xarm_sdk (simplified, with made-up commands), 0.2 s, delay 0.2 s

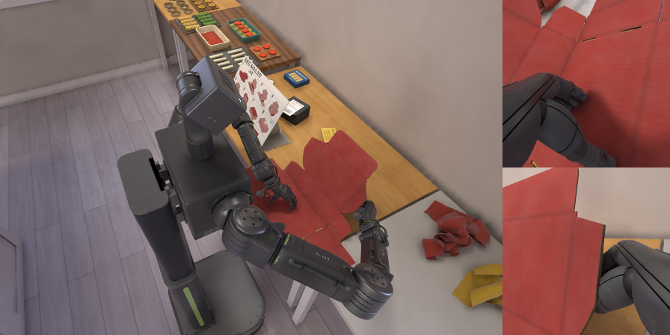R 560 -143 938, -4 82 -57, 97 17 17, 0, tips 10 39 101, 19 37 103, 3 43 106, -10 40 102, -23 41 92. L 353 24 837, -6 0 -100, -77 64 5, 76, tips 13 5 104, 18 -83 106, 1 -84 105, -10 -85 102, -23 -83 89. Base. Camera -75 -518 1884, 30 57 -77, 89 -45 1
right.set_servo_cartesian([559.9, -143.3, 937.5, 162.9, -53.6, 113.8])
right.set_gripper_position(0)
right.move_thumb(10.5, 38.6, 101.5)
right.move_index(19.2, 37.3, 103.4)
right.move_middle(3.3, 42.5, 106.0)
right.move_ring(-10.4, 39.8, 102.4)
right.move_little(-23.0, 41.2, 92.0)
left.set_servo_cartesian([353.0, 23.6, 836.7, 177.4, -2.3, -129.6])
left.set_gripper_position(802)
left.move_thumb(12.8, 4.8, 104.4)
left.move_index(17.6, -83.4, 105.5)
left.move_middle(1.4, -84.4, 104.5)
left.move_ring(-10.4, -84.5, 102.2)
left.move_little(-23.5, -82.7, 88.6)
base.move(0.0, 0.0, 0.0)

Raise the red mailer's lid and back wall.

right.set_servo_cartesian([460.7, -132.1, 971.0, 163.1, -53.9, 119.8])
right.move_thumb(13.7, 48.1, 99.3)
right.move_index(16.8, 31.2, 101.5)
right.move_middle(3.3, 37.4, 103.5)
right.move_ring(-10.4, 37.8, 102.4)
right.move_little(-23.0, 40.3, 92.0)
left.set_servo_cartesian([350.1, 23.6, 830.5, 175.9, -2.8, -130.1])
left.set_gripper_position(792)
left.move_thumb(13.1, 5.2, 104.6)
left.move_index(17.7, -84.1, 105.3)
left.move_middle(6.4, -81.7, 107.0)
left.move_ring(-10.5, -85.1, 102.1)
left.move_little(-23.6, -83.6, 88.3)
base.move(-0.1, 0.0, 0.0)
